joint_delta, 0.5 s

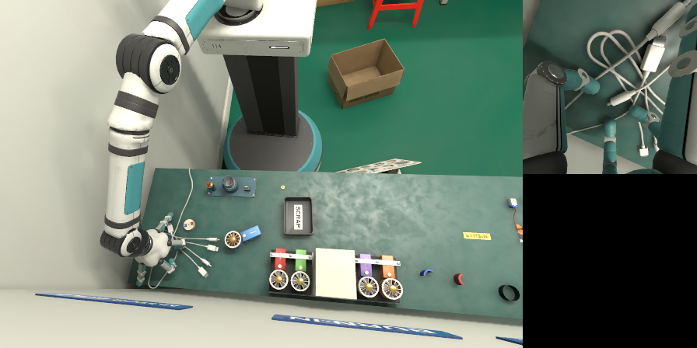R joints 15 79 50 0 51 -95, 736 -174 806, 1 0 -100, 17 99 0, 54, tips 0 -34 136, 113 -37 129, 21 28 136, -20 28 136, -111 -36 131. Torso joints 783. Base. Camera 775 255 1681, -36 -18 -92, -16 98 -13

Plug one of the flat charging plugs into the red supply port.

R500469530499500501504t500499501i501500499m502504502r499500500l497499497 B500500500
